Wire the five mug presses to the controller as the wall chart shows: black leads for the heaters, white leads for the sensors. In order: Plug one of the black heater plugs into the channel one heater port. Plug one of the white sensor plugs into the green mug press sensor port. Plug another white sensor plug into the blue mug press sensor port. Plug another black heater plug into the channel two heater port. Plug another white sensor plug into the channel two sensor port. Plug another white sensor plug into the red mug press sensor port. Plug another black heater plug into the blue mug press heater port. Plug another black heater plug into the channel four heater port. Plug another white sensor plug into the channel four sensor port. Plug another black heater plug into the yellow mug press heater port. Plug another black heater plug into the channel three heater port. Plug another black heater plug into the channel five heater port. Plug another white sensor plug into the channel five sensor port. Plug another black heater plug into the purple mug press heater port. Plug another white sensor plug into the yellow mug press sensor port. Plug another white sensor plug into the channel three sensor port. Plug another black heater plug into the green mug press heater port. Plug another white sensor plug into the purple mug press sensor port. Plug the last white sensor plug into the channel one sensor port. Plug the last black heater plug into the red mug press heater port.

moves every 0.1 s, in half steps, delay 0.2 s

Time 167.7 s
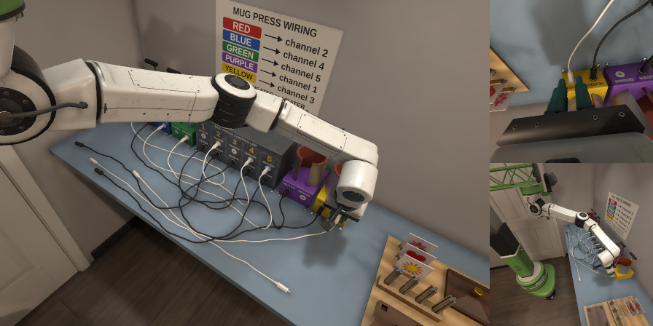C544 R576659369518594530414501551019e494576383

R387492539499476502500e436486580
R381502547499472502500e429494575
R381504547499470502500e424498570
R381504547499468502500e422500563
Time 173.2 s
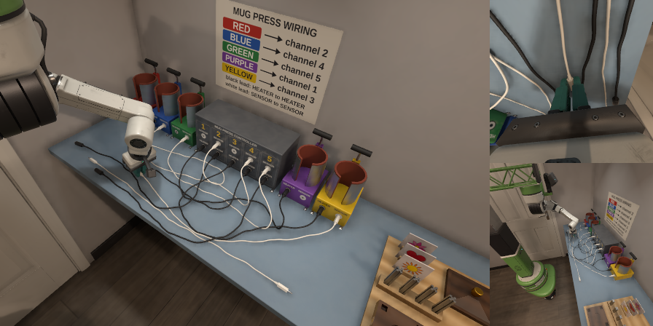C544 R417682422476594523431500427011e363581401

R528444489500512500500e509466519
R547430488500526500500
R571428493499540502500
R590436498499552502500
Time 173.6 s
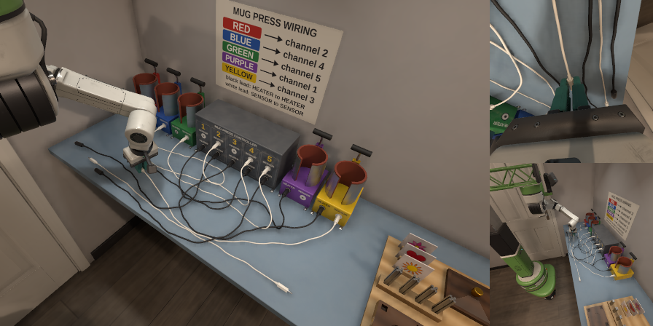C544 R423671421478594526425500434011e364575404

R598450505500558500500e565460550
R600462505501562498500e566460546
R598470505500562500500e555484532
R596476504500562500500e546502521
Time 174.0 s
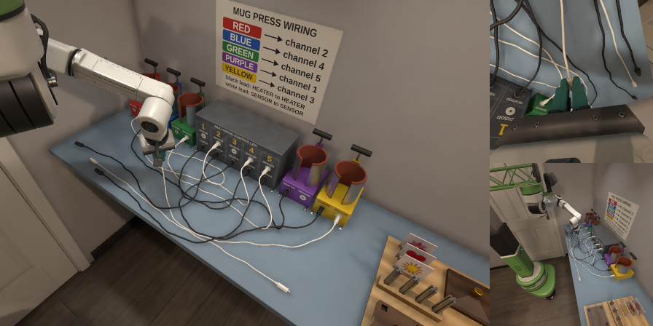C544 R443660421490594532405500470011e377566415

R597482502501562498500
R602486500501562498500
R609492497500562500500
R613500497500560500500e584488526
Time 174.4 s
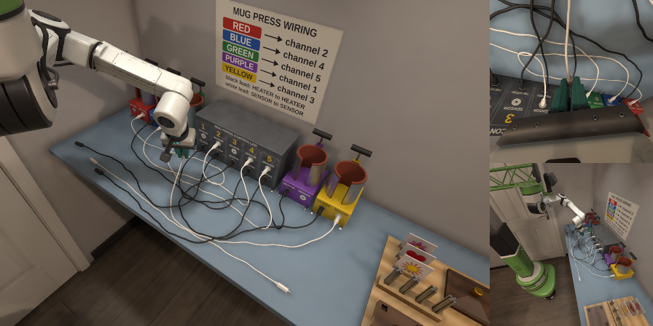C544 R465656422505594534401500516011e389565420

R611506496501550498500e588494521
R602512500501540498500
R574520510500524500500
R543526523500510500500
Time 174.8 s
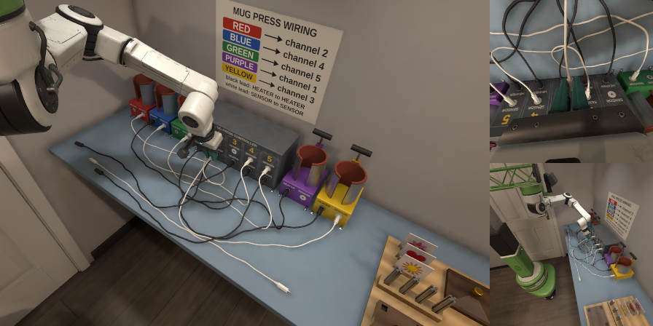C544 R488657421517594529414500552011e407564424

R524520525
R516510523
R510502515
hold
